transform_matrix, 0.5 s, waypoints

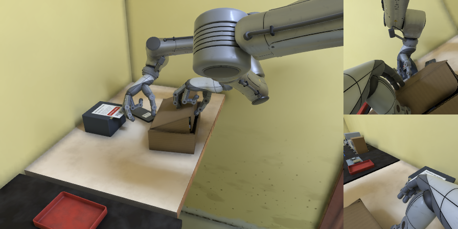R 752 -106 73, -39 43 -81, 83 55 -11, 59, tips 12 13 134, 25 89 135, 7 88 135, -11 43 71. L 590 -129 118, 37 5 -93, -92 -14 -37, 46, tips 13 -19 134, 25 -81 136, 7 -82 135, -11 -45 66. Base. Camera 378 637 544, 29 -82 -50, -94 -33 -1
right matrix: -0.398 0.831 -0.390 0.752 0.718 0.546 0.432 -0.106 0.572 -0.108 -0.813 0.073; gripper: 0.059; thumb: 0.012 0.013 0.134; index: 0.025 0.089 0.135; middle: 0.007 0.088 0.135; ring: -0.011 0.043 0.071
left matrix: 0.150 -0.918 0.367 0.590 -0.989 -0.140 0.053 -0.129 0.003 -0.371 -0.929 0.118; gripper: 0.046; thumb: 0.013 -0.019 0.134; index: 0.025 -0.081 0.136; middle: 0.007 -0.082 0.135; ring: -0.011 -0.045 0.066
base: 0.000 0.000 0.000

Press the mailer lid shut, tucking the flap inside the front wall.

right matrix: -0.369 0.833 -0.412 0.753 0.729 0.535 0.427 -0.109 0.576 -0.143 -0.805 0.067; gripper: 0.066; thumb: 0.012 0.012 0.134; middle: 0.002 0.101 0.135
left matrix: 0.149 -0.944 0.294 0.592 -0.989 -0.141 0.049 -0.129 -0.005 -0.298 -0.954 0.113; gripper: 0.033; thumb: 0.013 -0.024 0.133; index: 0.026 -0.080 0.135; middle: 0.007 -0.080 0.135; ring: -0.011 -0.045 0.064
